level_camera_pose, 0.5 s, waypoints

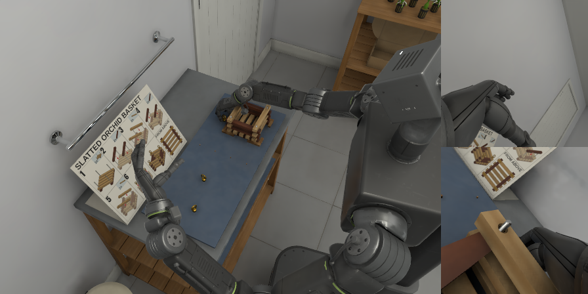R 11 1169 1041, -1 100 1, -98 -1 18, 11, tips 12 26 105, 21 50 107, 5 50 106, -8 34 56, -18 33 50. L -141 684 501, 37 -15 92, 90 30 -31, 81, tips 13 10 103, 18 -89 104, 3 -89 105, -11 -90 102, -24 -88 86. Base. Camera 1195, 0 80 60, 100 0 0
R503792510499600501402499518011t500500500i500500500m500500500r500500500l500500500 L465671375537485592590530469081t500500500i500500500m500500500r500500500l500500500 B500500500

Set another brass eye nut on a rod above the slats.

R503780510500600501402500517000t502514496i498491497m500494497r500500498l500500498 L465671376537485592590530469081
